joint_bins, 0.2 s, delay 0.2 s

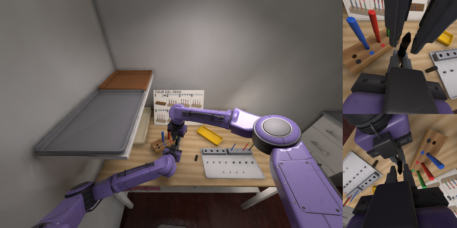R joints 104 8 65 74 -44 -86 -70, 544 4 943, 0 0 -100, 43 90 0, 20. L joints 35 27 111 108 -32 75 -135, 546 3 871, 84 -21 -50, -24 -97 0, 11. Torso joints 766. Base. Camera 135 6 1491, 76 5 -65, 7 -100 0

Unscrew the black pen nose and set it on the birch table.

137 120 112 126 144 138 202 54 128 128 128 128 128 128 128 1 129 128 128 128
